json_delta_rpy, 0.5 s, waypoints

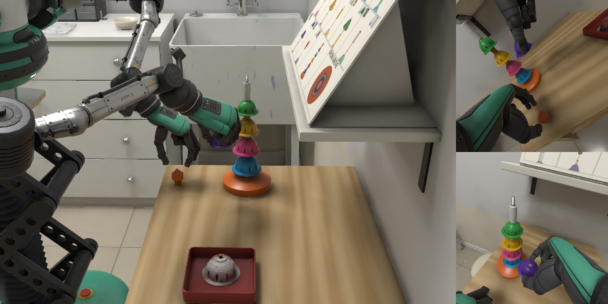R 531 -66 164, 1 43 -90, 100 -1 0, 21, tips 15 22 124, 15 70 125, 7 44 64, -9 41 57, -21 41 52. L 417 10 68, 1 1 -100, -100 1 -1, 39, tips 15 -20 124, 23 -73 126, 6 -74 125, -10 -41 66, -21 -39 59. Base. Camera 590 -1102 653, -4 89 -45, 100 4 -1

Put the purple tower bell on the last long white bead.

{"right": {"position": {"x": 32.9, "y": 7.3, "z": 117.1}, "rotation": {"roll": 0.3, "pitch": 0.4, "yaw": 0.0}, "grip": 0.06, "thumb": {"thumb_x": 0.6, "thumb_y": 11.2, "thumb_z": -2.1}, "index": {"index_x": 1.6, "index_y": -12.1, "index_z": -2.5}, "middle": {"middle_x": 0.0, "middle_y": 0.5, "middle_z": -1.1}, "ring": {"ring_x": -0.8, "ring_y": 1.8, "ring_z": -1.2}, "little": {"little_x": -0.1, "little_y": 1.3, "little_z": -1.2}}, "left": {"position": {"x": 0.3, "y": 0.0, "z": -0.5}, "rotation": {"roll": -0.1, "pitch": 0.0, "yaw": 0.0}, "thumb": {"thumb_x": -0.1, "thumb_y": 0.3, "thumb_z": 0.0}, "middle": {"middle_x": 0.0, "middle_y": -0.1, "middle_z": 0.0}, "ring": {"ring_x": -0.1, "ring_y": -0.2, "ring_z": -0.9}, "little": {"little_x": 0.2, "little_y": 0.0, "little_z": 0.1}}, "base": {"forward": 0.0, "left": 0.1, "turn_left": 0.0}}
